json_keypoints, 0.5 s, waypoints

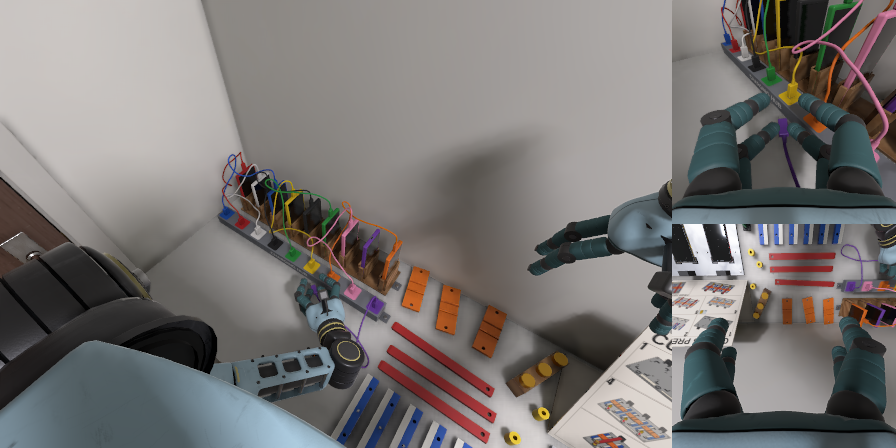R 453 -110 427, 0 0 -100, 0 100 0, 112, tips 19 -66 131, 19 66 131, -19 66 131, -19 -66 131. L 391 300 73, 57 76 -32, 80 -60 -1, 28, tips 19 22 131, 19 -22 132, -19 -12 131, -19 11 131. Base. Camera 116 44 773, 52 36 -78, 57 -82 0
{"right": {"points": [453.2, -110.1, 546.8, 453.0, -176.1, 426.9, 453.0, -44.4, 426.7], "thumb": [18.6, -65.9, 131.2], "index": [18.6, 65.7, 131.2], "middle": [-18.6, 65.7, 131.2], "ring": [-18.6, -65.7, 131.2]}, "left": {"points": [322.9, 209.0, 111.4, 410.2, 285.5, 72.6, 371.6, 314.5, 73.1], "thumb": [18.6, 22.4, 131.5], "index": [18.6, -22.2, 131.7], "middle": [-18.6, -12.1, 130.9], "ring": [-18.6, 11.3, 130.6]}, "base": [0.0, 0.0, 0.000]}

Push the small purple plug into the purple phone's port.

{"right": {"points": [453.2, -110.2, 546.8, 453.0, -176.2, 426.9, 453.0, -44.5, 426.8]}, "left": {"points": [308.2, 214.9, 122.0, 406.8, 275.7, 82.3, 373.1, 310.9, 82.4], "thumb": [18.6, 22.4, 131.4], "index": [18.6, -22.1, 131.7], "middle": [-18.6, 0.4, 125.2], "ring": [-18.6, -0.7, 125.2]}}
